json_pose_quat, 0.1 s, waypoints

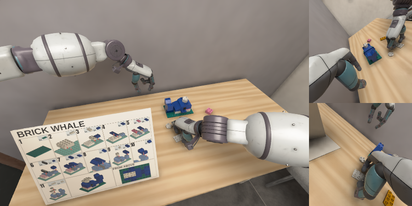R 574 -54 0, -1 0 -100, 80 61 0, 22, tips 24 28 133, 25 88 135, 8 54 93. L 753 172 137, 1 -1 -100, -42 91 -1, 21, tips 21 -29 153, 23 -87 154, 9 -54 93. Base. Head 11 46. Camera 226 15 594, 68 13 -72, 19 -98 0
{"right": {"position": [0.574, -0.054, 0.000], "rotation": [0.004, -0.444, -0.896, 0.000], "gripper": 0.022, "thumb": [0.024, 0.028, 0.133], "index": [0.025, 0.088, 0.135], "middle": [0.008, 0.054, 0.093]}, "left": {"position": [0.753, 0.172, 0.137], "rotation": [0.006, -0.214, 0.977, -0.005], "gripper": 0.021, "thumb": [0.021, -0.029, 0.153], "index": [0.023, -0.087, 0.154], "middle": [0.009, -0.054, 0.093]}, "base": [0.000, 0.000, 0.000], "head": [0.189, 0.807]}

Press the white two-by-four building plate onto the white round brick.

{"right": {"position": [0.574, -0.054, -0.001], "rotation": [0.002, -0.447, -0.895, 0.002], "thumb": [0.024, 0.029, 0.133], "index": [0.025, 0.088, 0.136]}, "left": {"rotation": [-0.002, -0.214, 0.977, -0.007], "gripper": 0.020, "thumb": [0.022, -0.029, 0.153], "middle": [0.008, -0.054, 0.092]}, "head": [0.186, 0.808]}
